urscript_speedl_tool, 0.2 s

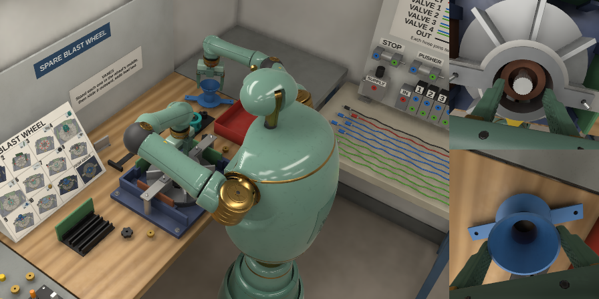R 6 1371 1852, -1 100 0, 100 1 -7, 87. L -91 1323 1348, 1 100 0, 57 0 82, 54. Base. Camera 1438, 3 69 73, 100 -5 0

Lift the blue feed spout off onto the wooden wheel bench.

speedl(in_tool([0.002, -0.003, 0.033, 0.00, 0.00, 0.00]), a=5) # right
rq_move(76) # right
speedl(in_tool([0.000, 0.000, 0.000, 0.00, 0.00, 0.00]), a=5) # left
rq_move(130) # left
set_base([0.000, 0.000, 0.00])
